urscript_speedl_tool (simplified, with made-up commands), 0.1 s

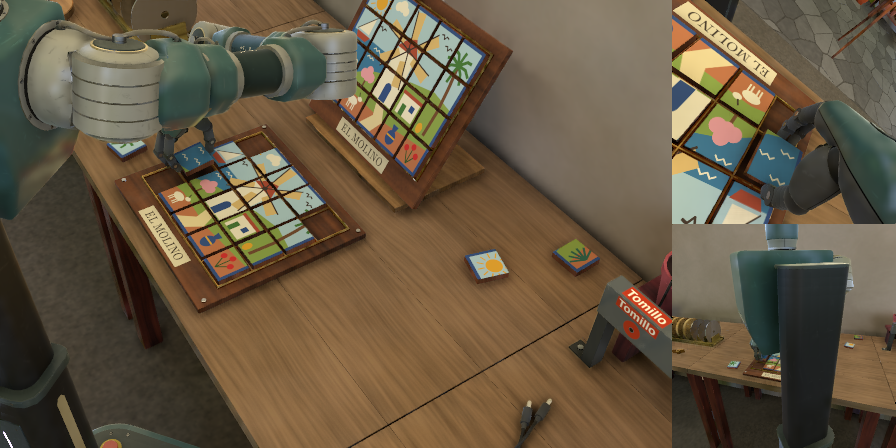R -263 979 1155, 11 99 9, -84 14 -52, 53, tips 16 13 124, 23 81 125, 6 80 125, -10 42 56, -22 42 51. Base. Camera 1848, 0 71 71, 100 -1 0

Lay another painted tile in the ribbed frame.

speedl(in_tool([-0.001, 0.011, 0.033, 0.00, 0.00, 0.00]), a=5)
rq_move(155)
set_thumb([0.000, 0.000, 0.000])
set_index([0.000, 0.000, 0.000])
set_middle([0.000, 0.000, 0.000])
set_ring([0.000, 0.000, 0.000])
set_little([0.000, 0.000, 0.000])
set_base([0.000, 0.000, 0.00])
